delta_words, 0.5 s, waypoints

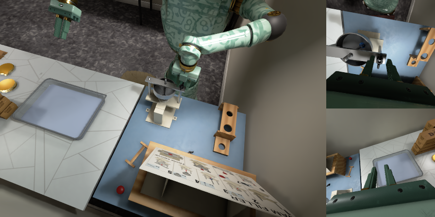R -402 441 612, -29 65 -71, -92 1 38, 22. L 122 597 493, 0 100 -1, 93 -1 -38, 34. Base. Camera 875, 4 85 52, 100 -5 0

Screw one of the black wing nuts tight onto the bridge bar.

R right 0 L right 0 cw 1 close 34 B500500500
